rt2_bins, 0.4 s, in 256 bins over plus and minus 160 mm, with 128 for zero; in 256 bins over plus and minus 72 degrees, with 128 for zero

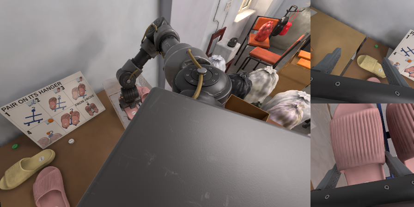R 422 -440 916, 28 -20 -94, -58 -81 0, 91. L 642 217 1173, 82 -5 -58, -6 -100 0, 91. Base. Head -66 53. Camera 81 -68 1578, 25 -55 -80, -91 -41 0

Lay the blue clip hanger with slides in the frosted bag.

0 128 128 83 128 128 128 92 128 128 128 128 128 128 45 128 128 128 128 128
